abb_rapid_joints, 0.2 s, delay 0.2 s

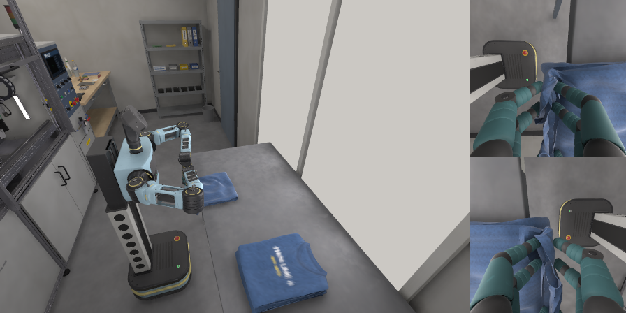R joints 96 38 -108 133 82 -77 -84, 316 -86 846, 3 0 -100, -100 -1 -3, 17, tips 18 -17 130, 19 15 131, -19 16 131, -19 -17 131. L joints 86 38 -99 133 -103 84 97, 310 78 846, 3 0 -100, 100 0 3, 11, tips 18 15 131, 19 -12 131, -19 -13 131, -19 13 130. Torso joints 639. Base. Camera 306 -1063 1810, 22 80 -56, 97 -26 1
T_ROB_R: MoveAbsJ [96.1,37.7,-108.0,133.3,81.5,-76.6,-84.2], vmax, fine, tool0;
T_ROB_R: g_MoveTo 16.6;
T_ROB_R: Set_thumb [18.4,-17.4,130.5];
T_ROB_R: Set_index [18.6,15.4,130.9];
T_ROB_R: Set_middle [-18.6,15.6,130.9];
T_ROB_R: Set_ring [-18.6,-16.7,130.5];
T_ROB_L: MoveAbsJ [85.8,37.7,-99.1,133.5,-102.7,83.9,97.0], vmax, fine, tool0;
T_ROB_L: g_MoveTo 10.7;
T_ROB_L: Set_thumb [18.2,14.6,131.0];
T_ROB_L: Set_index [18.6,-12.3,130.8];
T_ROB_L: Set_middle [-18.6,-13.2,130.6];
T_ROB_L: Set_ring [-18.6,13.0,130.4];
Set_torso [639.0];
Set_base [0.0,0.0,0.0];

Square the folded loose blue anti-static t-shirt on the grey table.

T_ROB_R: MoveAbsJ [96.2,37.7,-108.0,133.5,81.4,-76.7,-84.0], vmax, fine, tool0;
T_ROB_R: g_MoveTo 16.3;
T_ROB_R: Set_thumb [18.4,-17.3,130.5];
T_ROB_R: Set_index [18.6,15.2,130.9];
T_ROB_R: Set_middle [-18.6,15.1,130.5];
T_ROB_R: Set_ring [-18.6,-16.6,130.6];
T_ROB_L: MoveAbsJ [85.8,37.7,-99.1,133.7,-102.8,83.9,97.1], vmax, fine, tool0;
T_ROB_L: g_MoveTo 9.8;
T_ROB_L: Set_thumb [18.2,14.4,131.0];
T_ROB_L: Set_index [18.6,-11.4,130.7];
T_ROB_L: Set_middle [-18.6,-12.8,130.6];
T_ROB_L: Set_ring [-18.6,12.3,130.0];
